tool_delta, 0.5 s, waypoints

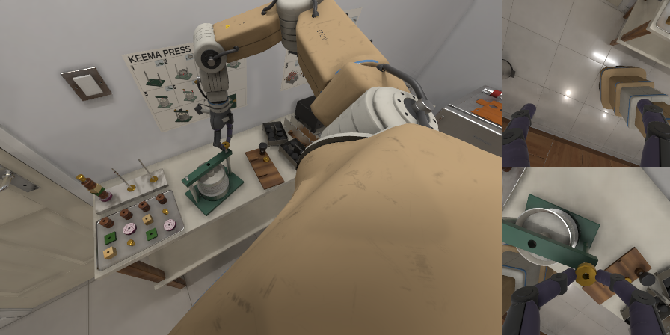R -92 453 465, 1 100 0, 38 0 93, 21, tips 0 -20 145, 0 18 145. L -507 315 -239, 0 100 0, 56 0 83, 126, tips 0 75 146, 0 -74 147. Base. Head -56 52. Camera 660, 0 79 62, 100 0 0

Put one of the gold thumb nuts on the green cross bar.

R500500517500500500485t500520491i500472487 L500500500
